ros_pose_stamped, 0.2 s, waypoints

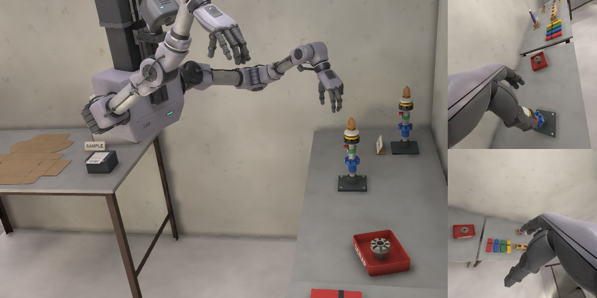R 607 -156 1542, 0 0 -100, 100 0 0, 96, tips 15 -12 123, 26 105 124, 5 106 125, -16 106 122, -40 102 103. L 505 518 1125, 0 0 -100, -89 45 0, 80, tips 15 1 124, 25 -94 125, 5 -94 125, -11 -40 66, -27 -37 59. Base. Camera 1480 -1123 1912, -62 65 -44, 76 64 -13
right_pose: {position: {x: 0.6074, y: -0.1560, z: 1.5415}, orientation: {x: 0.707, y: 0.707, z: 0.000, w: 0.000}}
right_gripper: {position: 0.0960}
right_thumb: {thumb_x: 0.0150, thumb_y: -0.0120, thumb_z: 0.1231}
right_index: {index_x: 0.0259, index_y: 0.1054, index_z: 0.1244}
right_middle: {middle_x: 0.0050, middle_y: 0.1063, middle_z: 0.1253}
right_ring: {ring_x: -0.0161, ring_y: 0.1062, ring_z: 0.1217}
right_little: {little_x: -0.0397, little_y: 0.1020, little_z: 0.1032}
left_pose: {position: {x: 0.5054, y: 0.5179, z: 1.1249}, orientation: {x: -0.523, y: 0.852, z: 0.000, w: 0.002}}
left_gripper: {position: 0.0796}
left_thumb: {thumb_x: 0.0148, thumb_y: 0.0006, thumb_z: 0.1243}
left_index: {index_x: 0.0248, index_y: -0.0940, index_z: 0.1252}
left_middle: {middle_x: 0.0050, middle_y: -0.0941, middle_z: 0.1253}
left_ring: {ring_x: -0.0113, ring_y: -0.0399, ring_z: 0.0658}
left_little: {little_x: -0.0270, little_y: -0.0373, little_z: 0.0593}
base: {forward: 0.0000, left: 0.0000, turn_left: 0.000}

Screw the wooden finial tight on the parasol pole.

finished: true
